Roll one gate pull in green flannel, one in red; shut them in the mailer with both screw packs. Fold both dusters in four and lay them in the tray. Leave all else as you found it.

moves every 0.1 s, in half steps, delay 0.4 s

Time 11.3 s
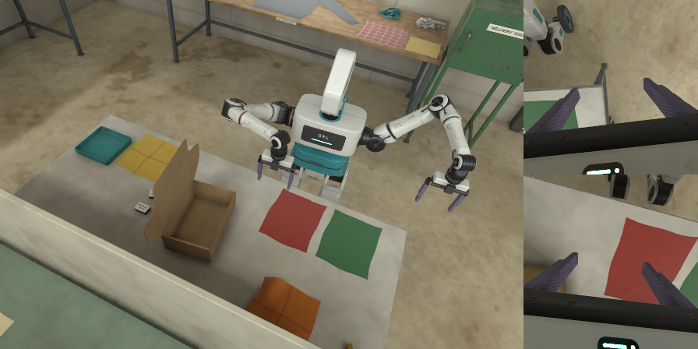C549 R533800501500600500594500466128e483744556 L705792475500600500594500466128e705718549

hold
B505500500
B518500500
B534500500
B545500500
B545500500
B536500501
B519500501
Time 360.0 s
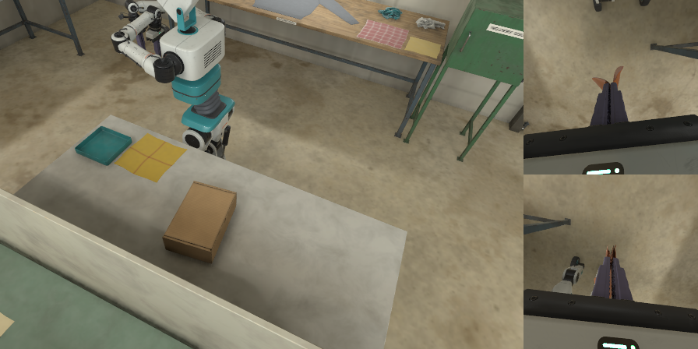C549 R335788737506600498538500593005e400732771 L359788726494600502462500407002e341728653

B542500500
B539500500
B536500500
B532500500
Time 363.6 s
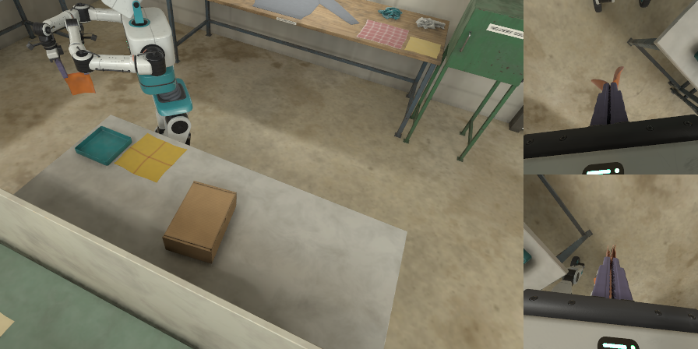C549 R250788656506600503455500590005e267732730 L274788668495600497545500411002e312728607

B506501575
R500500500 B506501572
B505500568
B505500563
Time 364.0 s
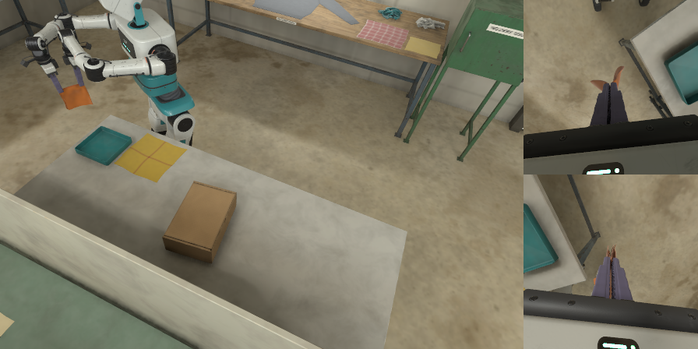C549 R258788620505600504433500574004e253732692 L278788638496600496568500426002e334728588

L500500503 B504500558
R498500501 B504500554
B504500548
B504500542
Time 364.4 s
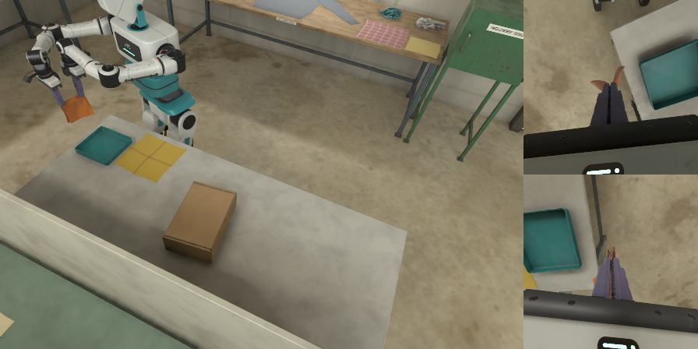C549 R269788598504600505420500560004e251732670 L285788619497600495580500440002e347728581

B503500536
B502501530
L500498503 B501501523
B501500517
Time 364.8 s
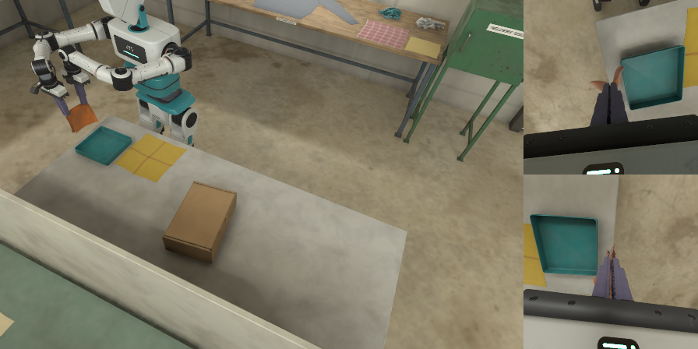C549 R281788581503600505412500547004e252732649 L294788605497600494589500453002e362728577

R497500502 B501499510
R497500502
hold
hold
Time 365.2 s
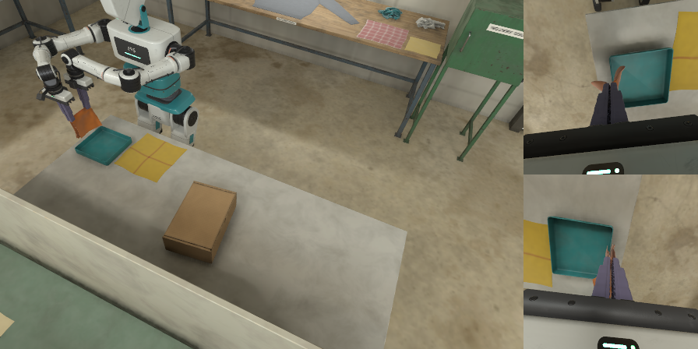C549 R289788573502600506408500539004e254732637 L300788598498600494592500461002e370727575

L500500500
hold
hold
hold
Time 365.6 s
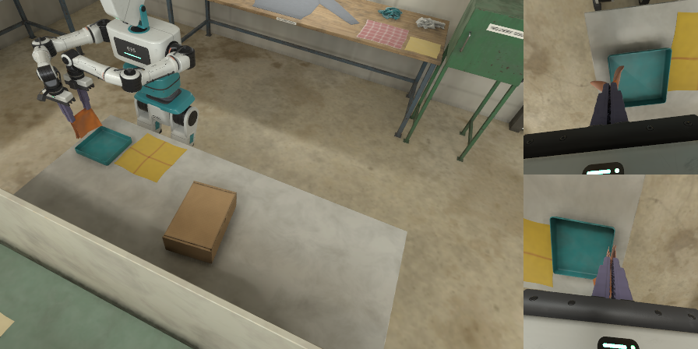C549 R290788572502600505407500538004e254732635 L300788597498600494593499462002e372727575

hold
hold
hold
hold
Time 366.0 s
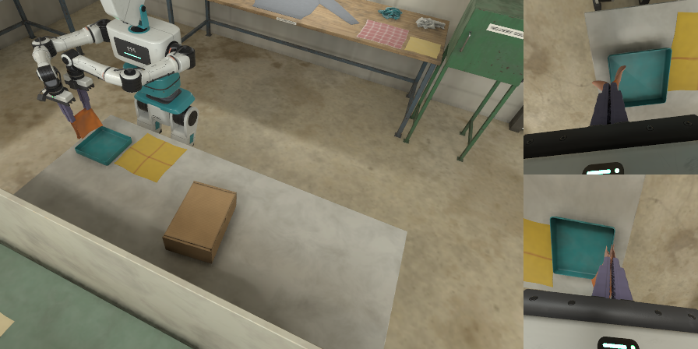C549 R290788572502600505407500538004e254732635 L300788597498600494593499462002e372727575

hold
hold
R502506499 L503506498
R504512495 L505512494
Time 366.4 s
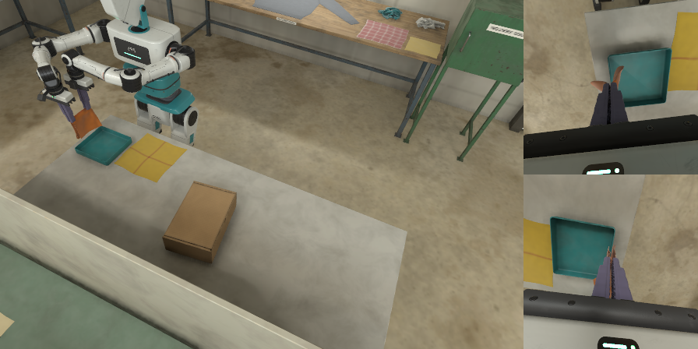C549 R290788572502600505407500538004e254732635 L300788597498600494593499462002e372727575

R507520492498502501500 L508520491503502500500
R508526491498504501500 L510526490503504500500
R510532493 L510532490
R508536494498502501500 L508536494502502499500
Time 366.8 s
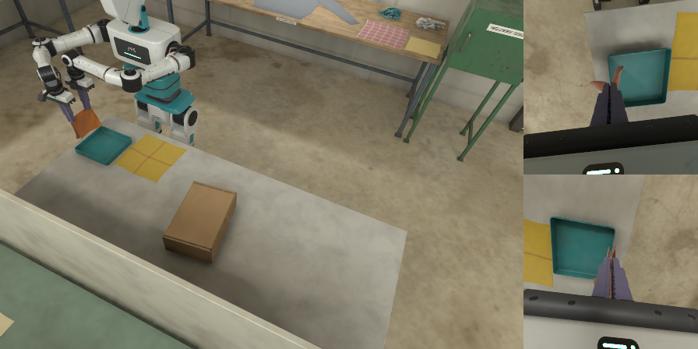C549 R290789572502600505407500538004e254732635 L300789597498600494593499462002e372728575

R506538495 L509540496
R509538496 L509538496
R511534494 L512534496501500502500
R515532494500500503500 L514530495502500503500
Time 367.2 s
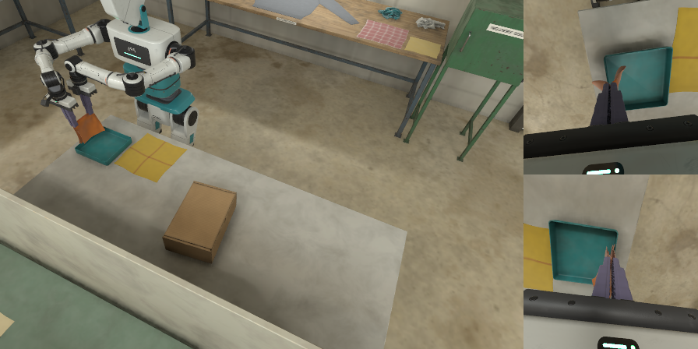C549 R292796570502600505408500540004e256735633 L303796594498600496592500460002e375732573

R521526492501500504500 L521524492502500506500
R528520487502500506500 L529522488502500506500
R529520485503500508500 L530520487503500508500
R530520487503500508500 L530520487505500506500
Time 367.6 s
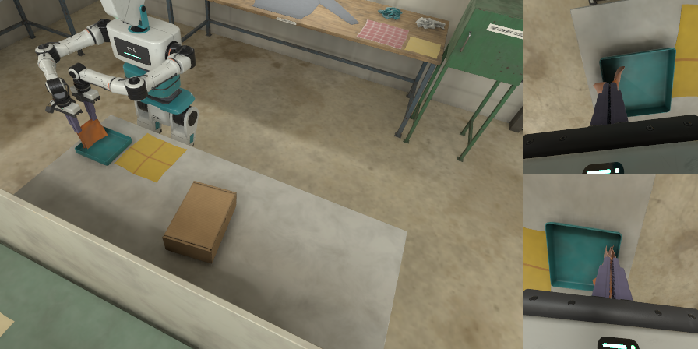C549 R294803569501600504408499540004e257738633 L305803594498600496592501460002e377735571

R529520488502500509500 L528520487505500506500
R526520488503498510500 L526520488504500509500
R526522488504498509500 L527522489504500509500
R526520488504500509500 L529522488504500509500
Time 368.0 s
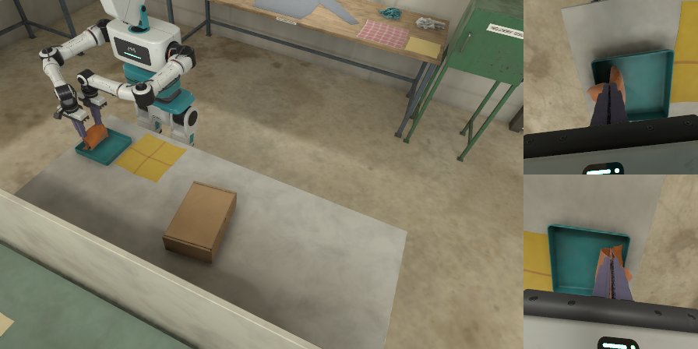C549 R300808567496600507409494540004e262740627 L311808591492600498591506460002e385739567

R526522488503500510500 L526522488504500509500
R526522488503500510500 L524522489504500509500
R526522488503500510500 L524522489504500509500
R524524489503500510500 L526524488504500509500
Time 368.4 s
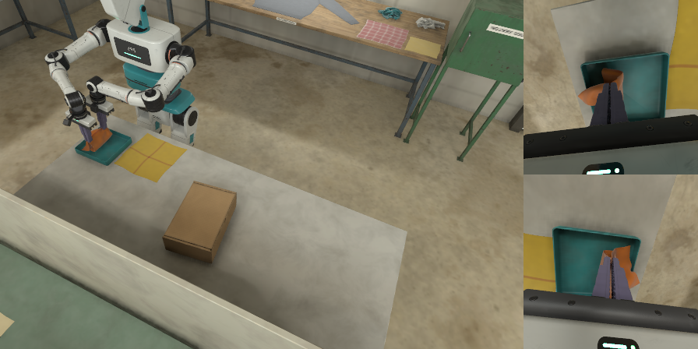C549 R307813564489599510409486540004e273742620 L317813588485599502590515460002e398743562

R524524489504500509500 L524526489504500509500
R523526490504500509500 L523526490506500511500
R523526490503500510500 L523526490504500509500
R520526490502500509500 L521526492503500508500
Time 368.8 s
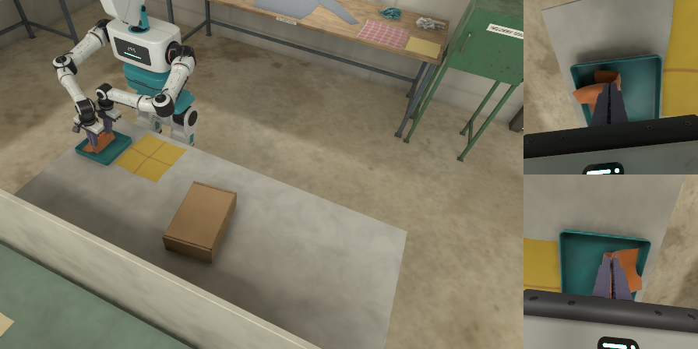C549 R311817562482598512411478539004e281743616 L322817586479598505589521460002e406746560

R518526491503498508500 L518526491503500508500
R517526492502498506500 L517526492503500508500
R514520492501500504500 L514520495502500506500
R509514496501500504500 L510514497
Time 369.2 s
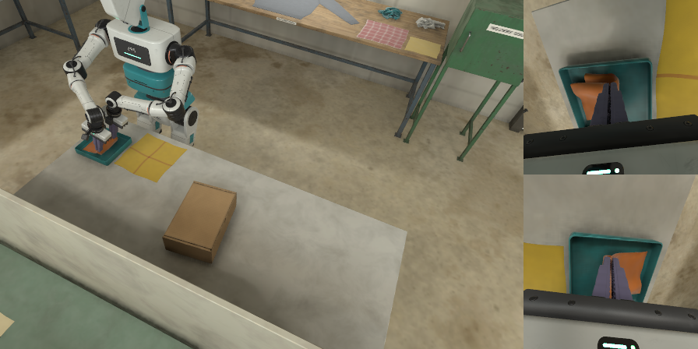C549 R317823559475596516413471539004e293745612 L327823584472596508588529461002e418751560

L503508498501498502500
hold
L500500500500500500500
hold
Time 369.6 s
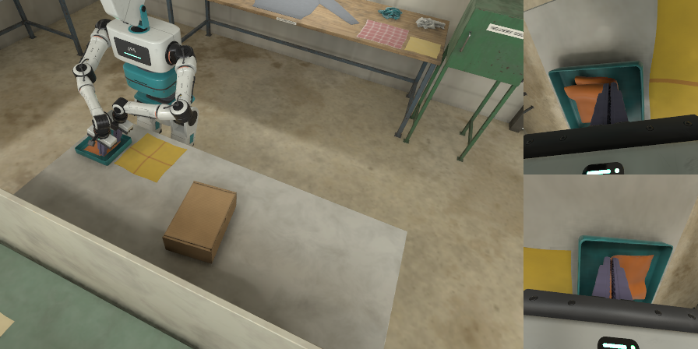C549 R320828558471594518414466538004e306748611 L331828582467594509586534462002e426754561

R502500499 L502500499
R503500498499500498500 L504500499500500497500
R508502497499500496500 L508502497499500496500
R509502496498500494500 L509502496498500494500
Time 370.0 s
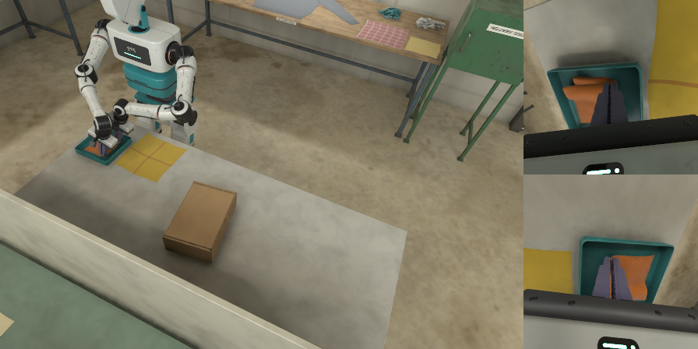C549 R320828558470594517414466538004e306749611 L331828582467594510586534462002e426754561

R514504495497500492500 L511504494497500492500
R511504494497500492500 L512504496497500492500
R509504496498500494500 L509504496498500494500
R508502497498500497500 L508502497496500495500
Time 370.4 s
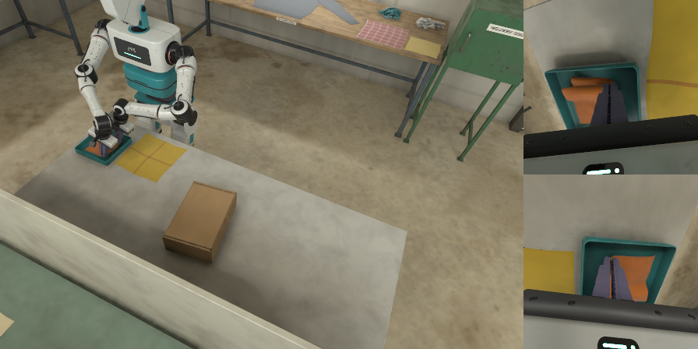C549 R321828557472595517413468538004e306749611 L332828582469595509587532462002e426754561

R506502498498500497500 L506502498498500497500
hold
hold
hold
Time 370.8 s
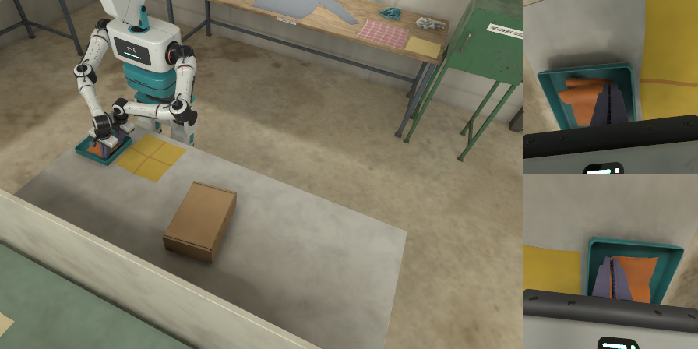C549 R324829556477596515412473539004e304749611 L334829580474596507588526461002e424753560

R500500500500500500514 L500500500500500500516
hold
hold
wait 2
L500500500
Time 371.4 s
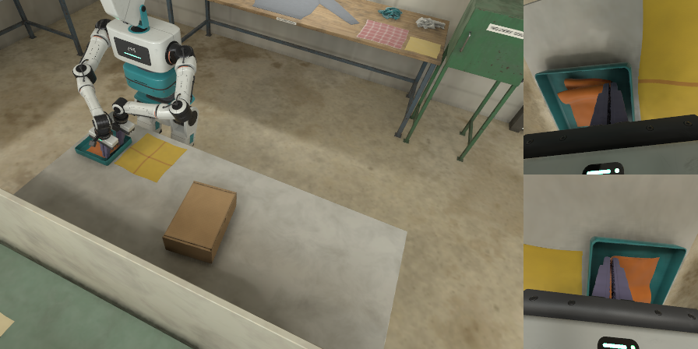C549 R324829556478597514412474539004e304749611 L335829580474596506588526461002e424753560

hold
R502500499 L502500499
R503498498 L503498498
R503496498499500498500 L504496499500500497500
R505490496498500494500 L504490499498500494500
R506482498497500492500 L506482498497500492500
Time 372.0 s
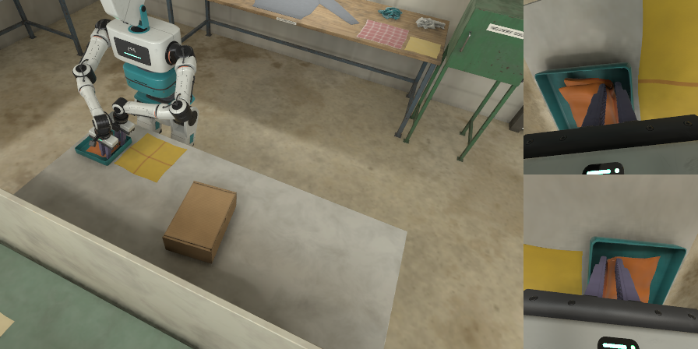C549 R324829556478597514412474539018e304749611 L335829580474596506588526461018e424753560

R508472497496500491500 L508472497494500489500
R509462496495500486500 L509462496492500486500
R508454497494500482500 L508454497492500483500
R504446499492500479500 L505448496493500480500
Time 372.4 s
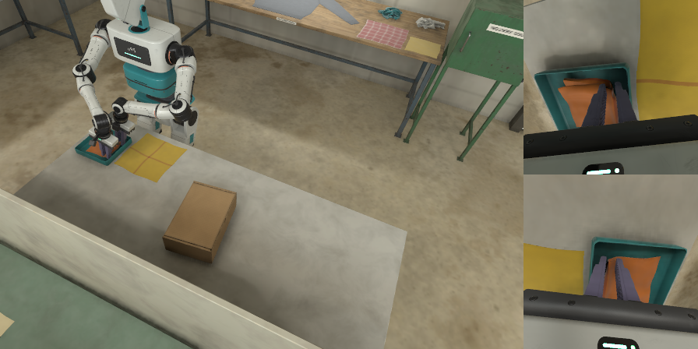C549 R325828556480597513411476539018e303748611 L336828580476597506589524461018e424752560

R503446500493500480500 L503446498493500480500
R502450499494500485500 L500450500492500483500
R502466499497500490500 L500464500494500489500
R500484500 L500484500
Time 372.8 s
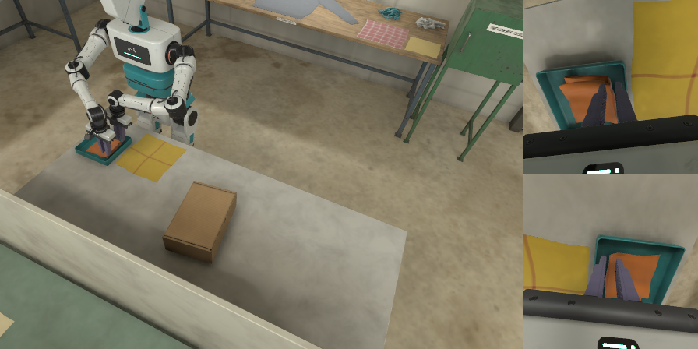C549 R326820555489599509409486540018e294745612 L337820579486599501591513460018e419746559

hold
R500500500500500500500
hold
hold
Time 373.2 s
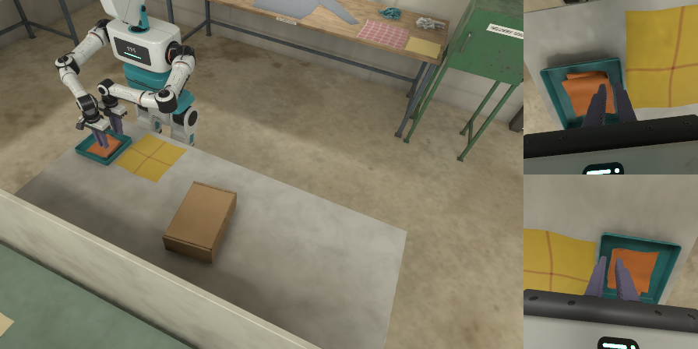C549 R327810555501600504408499540018e285742615 L338810579498600496592501460018e411739558

B500500503
B500500514
B500500529
R503500500 L504500499 B500500544
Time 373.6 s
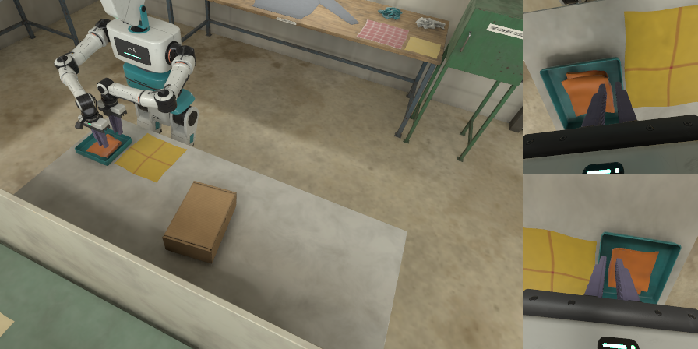C549 R327809555501600504408500540018e284742615 L338810579498600496592500460018e410739558

R504500499 B500500556
B500500565
B500500570
R500500500 B500500571
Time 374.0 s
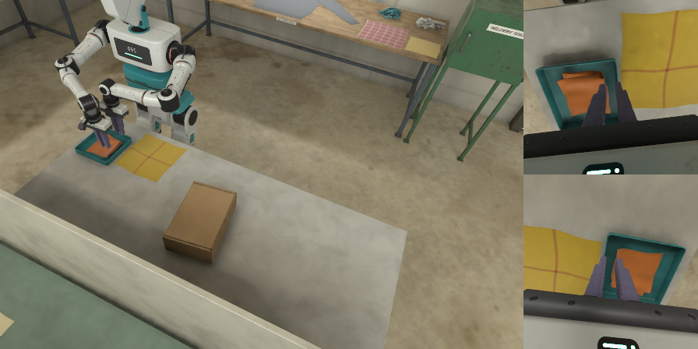C549 R334809552501600504406500534018e289742608 L343810577498600496594500465018e419739562

B500500569
R500500500 B500500563
B500500554
B500500542
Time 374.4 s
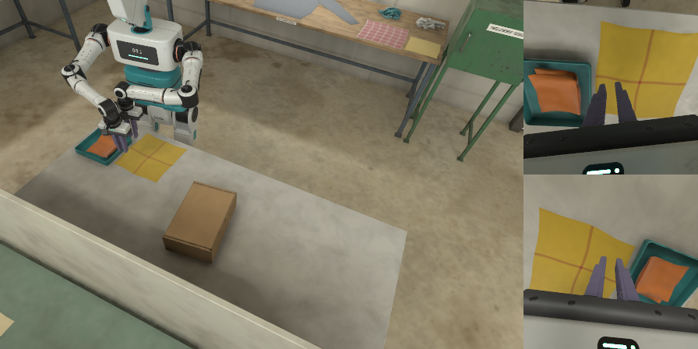C549 R359810547500600505401500515018e305742592 L363810573499600495599500485018e441739574

R497500500 B500500528
B500500513
R496500498 L497500500502500499500
R497500500
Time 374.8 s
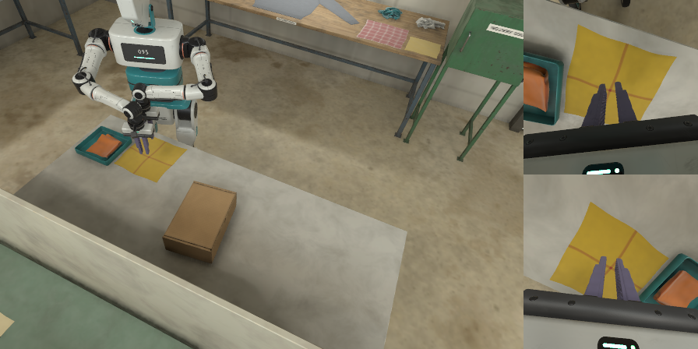C549 R382810547499600504400499497018e319742582 L381810573500600495600501503018e457739587

hold
hold
R490500493500496500520 L506500505500496500520
R475502484499492498500 L513502510501492502500
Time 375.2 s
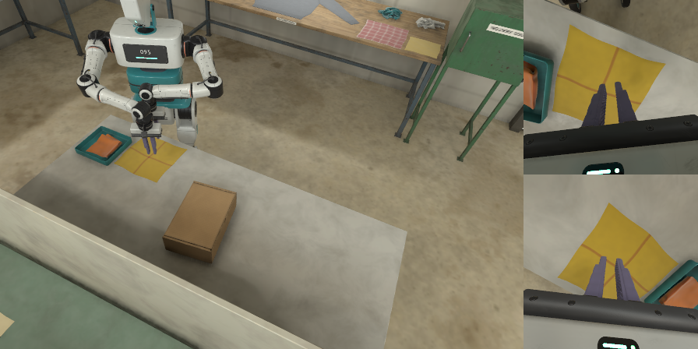C549 R386810547499600504400499493018e321742581 L385810574500600496600500507018e459739589

R459504476497486500500 L521504514503486500500
R448506474497482500500 L528506517503482500500
R440506477497480500500 L535506513504478499500
R438506484497478500500 L537506509504478499500
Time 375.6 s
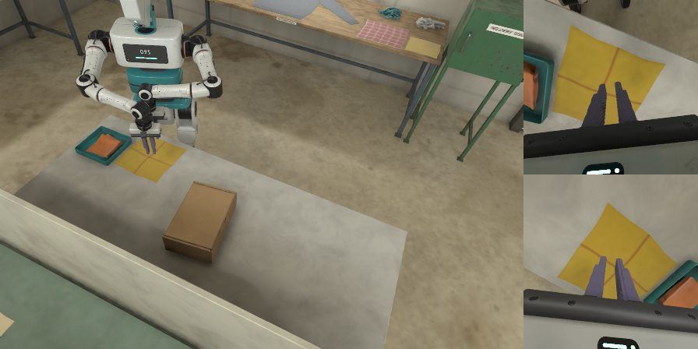C549 R384810546499600504400500491018e318742581 L385810575500600496600500508019e460739589

R440506497497476500500 L537506502503476500500
R443506511497474500500 L538506494503474500500
R441506525499470498500 L544506482503470500500
R438506534500468500500 L549506473500468500500
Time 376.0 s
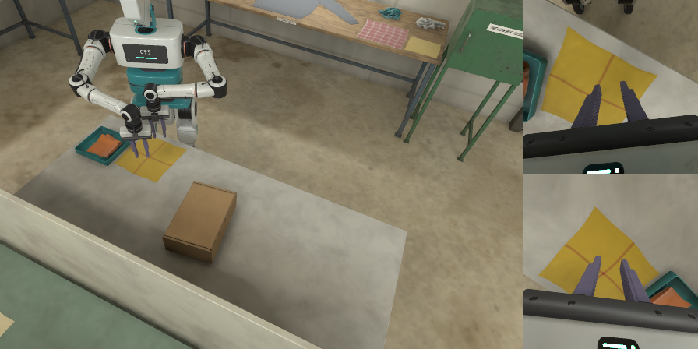C549 R373811541500600502403500478038e308742580 L392811577500600498597500523038e466740592

R439508541501468502500 L552506466500468500500
R443508548501468502500 L551506464500468500500
R453508548503468500500 L539506465500468500500
R465508547503468500500 L522508466500468500500
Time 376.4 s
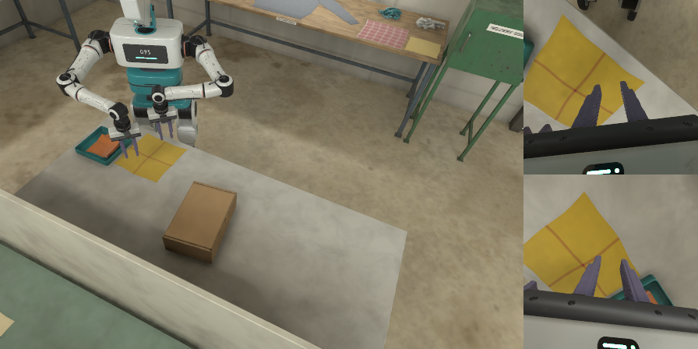C549 R360812544500600500410500457038e292742583 L401812575500600500590500543038e474741596

R483510550500468500500 L502512463500468500500
R498514557499468498500 L489516458501468502500
R508520567499466496500 L480520450502466503500
R512526572499466496500 L477524443502466503500
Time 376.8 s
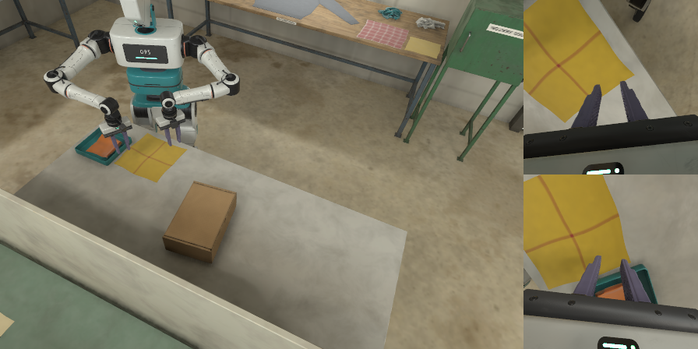C549 R348814554500600500423500437038e280743588 L410813568500600500577500563038e478741599

R513530563498466497500 L477530450501466504500
R512534546498468497500 L481534462501468504500
R509540526500480497500 L487540480500480503500
R506544508502492499500 L491544494498492501500
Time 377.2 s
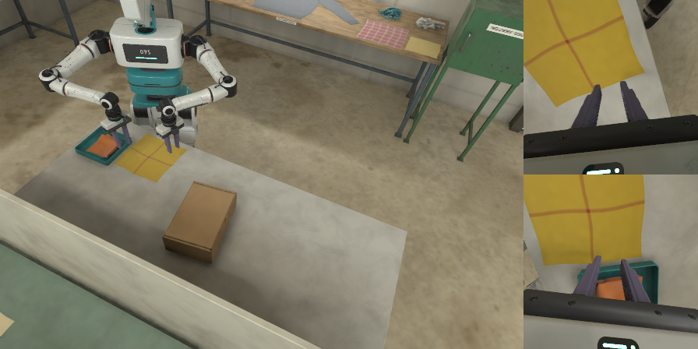C549 R348817566502600498439500421038e275745590 L408817559498600502562500579038e474743597

R504542499 L494540502
R505532496 L495532504
R503516498 L497518502
R502504499 L498506501500500500500
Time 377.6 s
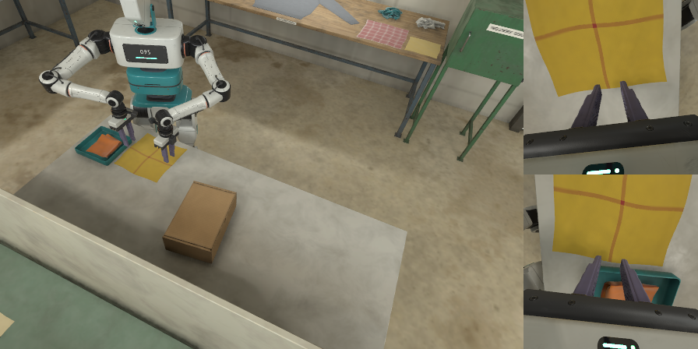C549 R350824576505600497457500410038e274749592 L404824551495600503543499590038e467747594

L500500500
hold
hold
R500504500 L500502500
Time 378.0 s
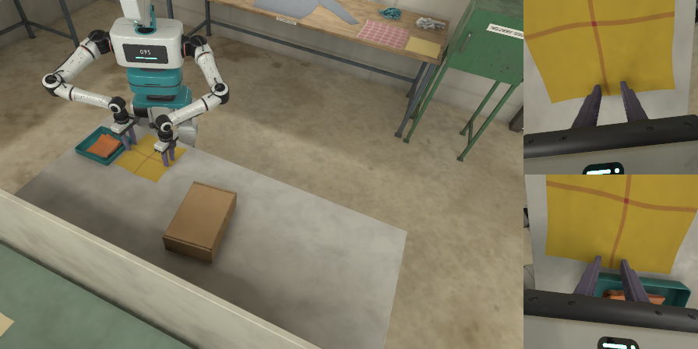C549 R351831575505600498458500409038e275752592 L403831551495600502542500591038e466751594

R500506500 L500506500
R500508500 L500508500
R500508500 L500508500
R500508500 L500508500
R500508500 L500508500
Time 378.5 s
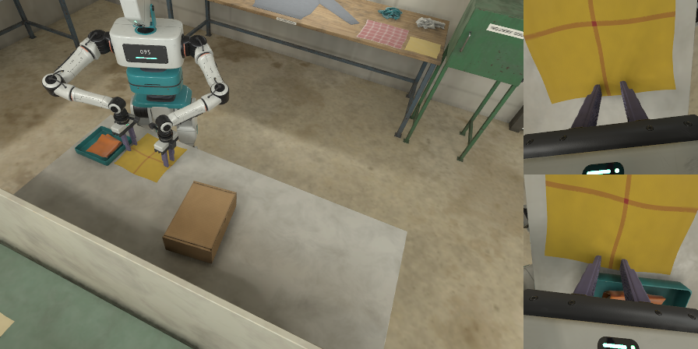C549 R351831575505600498458500409038e275752592 L403831551495600502542500591038e466751594

hold
hold
R500508500500500500493 L500508500500500500493
hold
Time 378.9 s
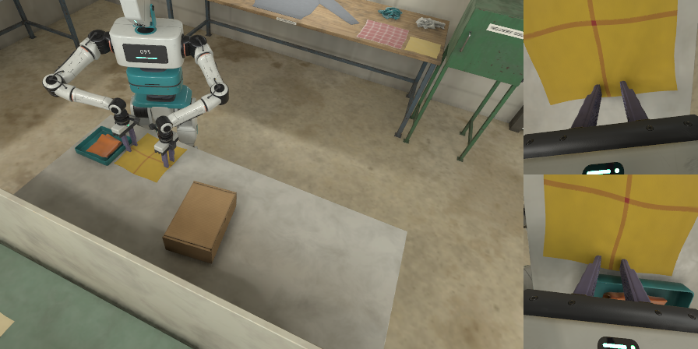C549 R351833575505600498458500409038e275753592 L403833551495600502542500591038e465751594

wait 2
R499508498500500500493 L502508499501500502493
hold
R499508498500500500493 L502508499500500500493
hold
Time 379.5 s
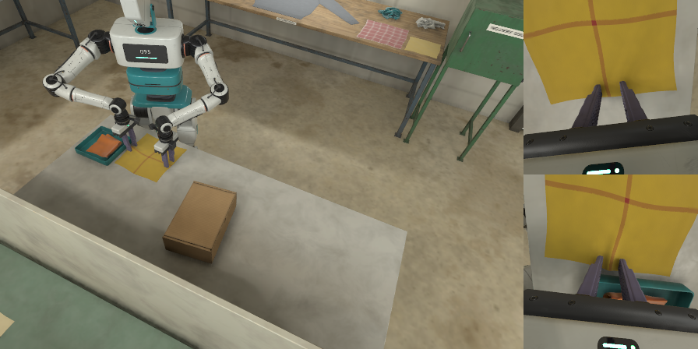C549 R351833576505600498458500409032e276753592 L403833551496600502542500591031e465751594

R497508500500500500493 L501508502500500500493
hold
R497508500500500500496 L501508502500500500496
hold
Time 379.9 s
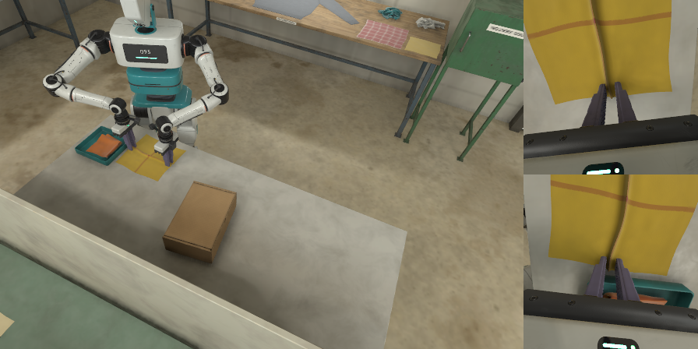C549 R351833576505600498458500409018e276753592 L403833551495600502542500591018e465752594

R497508500500500500497 L503508500503500500497
hold
hold
hold
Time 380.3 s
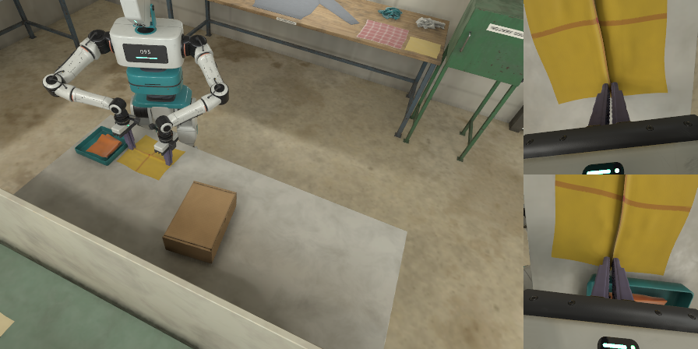C549 R351833575505600497458500409006e275753592 L403833551495600502542501591005e466751594

R499508498501500502497
hold
hold
R497500500 L503500500
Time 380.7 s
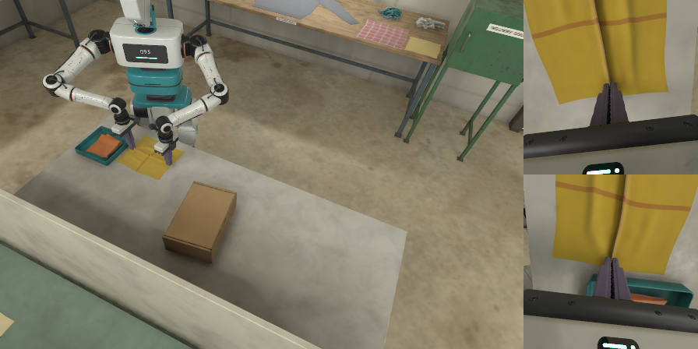C549 R351833576505600497458500409003e275753592 L403833551495600502542500591003e465752594

R497490500 L503490500
R500476500 L501476502
R501464502 L501466502
R503460508 L503462508499498498500
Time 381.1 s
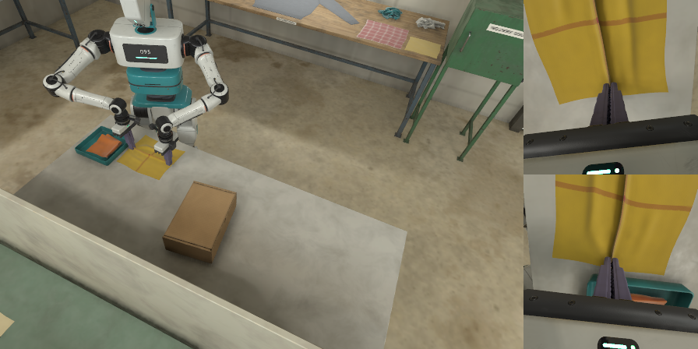C549 R351832576504600498458500409002e276753592 L403833551495600503542500591003e465751594

R507460512 L508460514
R509460518500498500500 L512460519500498500500
R509462518 L511460522
R509462518503496500500 L513462523500496500500
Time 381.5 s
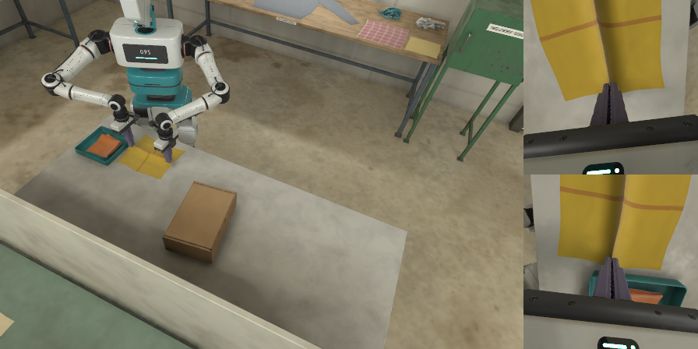C549 R351827576505600498458500409002e275751592 L403827552495600503542500591003e466750594

R510464517503494500500e506476491 L514464525502494499500
R510464517500494500500 L515464526
R510466517500496500500 L515466526500496500500
R510470517501496502500 L516470528500494500500
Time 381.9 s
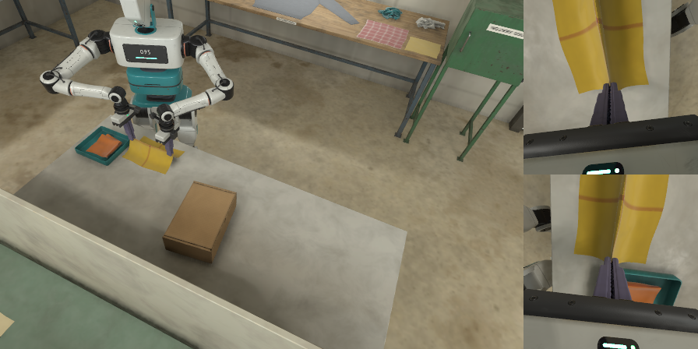C549 R353818580505600498459500409002e275747591 L406818556495600502541500591003e471745596

R512474519501494502500 L516472531500494500500
R511476522500492500500 L518476537503492500500
R513478523502490499500 L520478543503490500500
R514478525500490500500 L522480546500490500500e531482524
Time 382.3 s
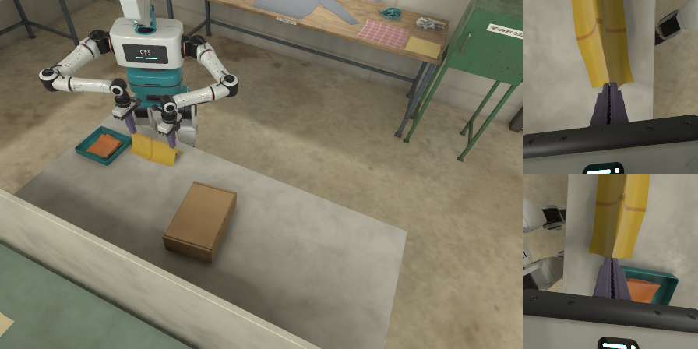C549 R355810583505600498463500407002e277743589 L409811562495600501537501593003e476742598

R515480524500490500500 L522480549500492500500
R515484524500490500500 L521482547502492499500
R513488520500490500500 L519486538502490499500
R510492513503492500500 L514492525503490500500
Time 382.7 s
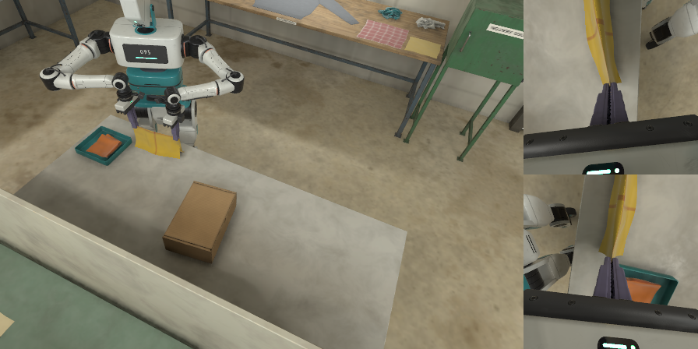C549 R358805588505600499469500405002e279741588 L413805570495600501531500595003e482740602

R507496502503492500500 L508498511503492500500
R500504483504494499500 L503506490504494499500
R493514468 L497514472506496498500
R490520457506498498500 L491520462506498498500
